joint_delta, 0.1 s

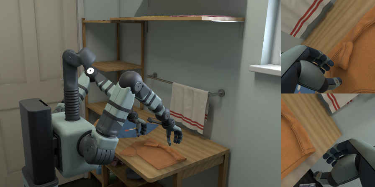R joints 160 8 13 117 11 -7 -8, 512 -156 141, 0 -1 -100, 99 15 0, 30, tips 13 18 105, 17 61 105, 4 60 105, -10 62 102. L joints 141 14 46 117 53 4 12, 502 107 93, 1 1 -100, -99 -13 -1, 26, tips 12 -20 105, 18 -59 105, 3 -59 105, -11 -59 102. Torso joints 564. Base. Camera -366 -1104 726, 56 79 -25, 82 -58 1

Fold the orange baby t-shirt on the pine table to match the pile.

R481498499481498495497500t500500500i500500500m500501500r500500500 L488497494480494496486499t500500500i500500500m500500500r500500500 B481500501
